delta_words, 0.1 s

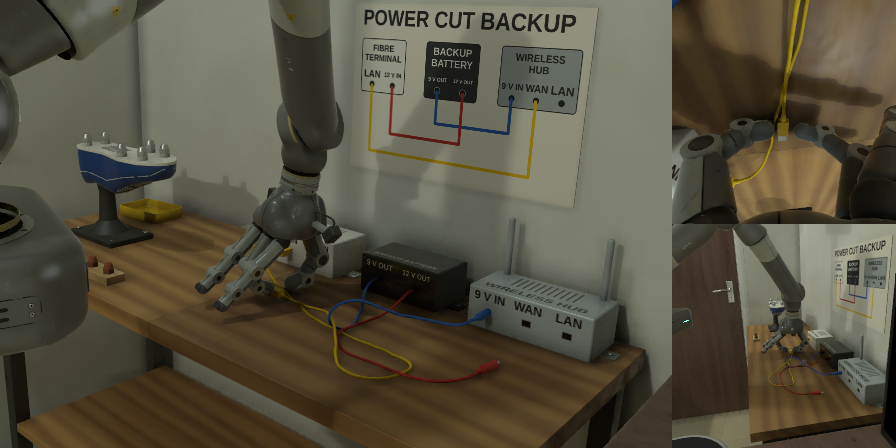R -78 425 1105, -17 98 9, -76 -7 -64, 24, tips 0 -25 158, 30 125 157, 0 22 160, -30 122 159. Base. Camera 437, 1 27 96, 100 -3 0

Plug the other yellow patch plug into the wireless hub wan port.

R down 6 tipaway 0 open 1t500500500i500499500m500500500r500503497 B500500500
